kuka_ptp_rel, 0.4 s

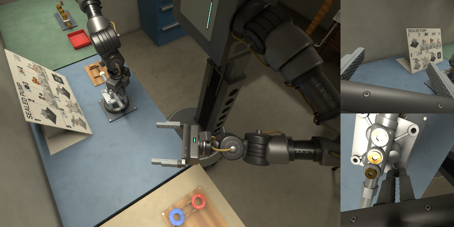R joints 88 5 -110 98 -70 -4 56, 458 -46 118, 0 0 -100, -81 -59 0, 9. L joints -29 76 -8 133 18 -3 -127, 457 332 305, 84 -54 -7, -55 -84 -5, 110. Torso joints 872. Base. Camera 553 571 868, -26 -47 -84, -88 48 1

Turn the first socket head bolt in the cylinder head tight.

R: PTP_REL {A1 -0.67, A2 0.27, A3 1.20, A4 -0.19, A5 -1.24, A6 -0.33, A7 50.82}
R: GRIP(0.0)
L: PTP_REL {A1 0.03, A2 0.11, A3 0.05, A4 0.11, A5 -0.01, A6 -0.15, A7 0.09}
SET_torso({t1 -0.9})
